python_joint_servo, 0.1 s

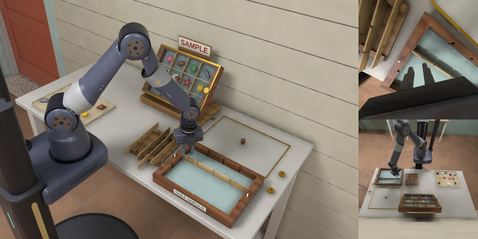R joints 43 50 90 0 40 -95, 390 -312 886, 0 0 -100, 79 -62 0, 24. Torso joints 575. Base. Camera -460 -880 1840, 64 47 -61, 61 -79 3
arm.servo_j([0.758, 0.872, 1.573, 0.000, 0.691, -1.666])
arm.gripper.move(0.024)
torso.move(0.575)
base.move(0.000, 0.000, 0.000)

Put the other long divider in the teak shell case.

arm.servo_j([0.715, 0.836, 1.662, -0.001, 0.639, -1.456])
